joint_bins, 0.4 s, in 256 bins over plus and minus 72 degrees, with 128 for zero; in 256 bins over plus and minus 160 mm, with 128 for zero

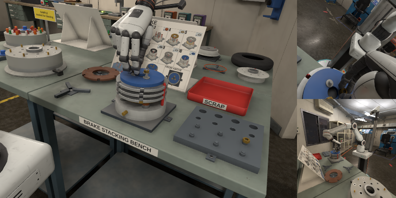R joints 15 36 77 -56 136 122, 526 -167 1038, -5 1 -100, -99 14 5, 7, tips 19 51 176, 34 79 177, 8 79 177, -14 61 80, -31 59 72. Torso joints 562. Base. Camera -93 -377 1264, 86 22 -46, 28 -96 7

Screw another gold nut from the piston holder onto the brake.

131 120 139 134 116 133 21 125 120 130 129 133 129 128 133 129 128 128 128 128 128 128 128 128 128 128
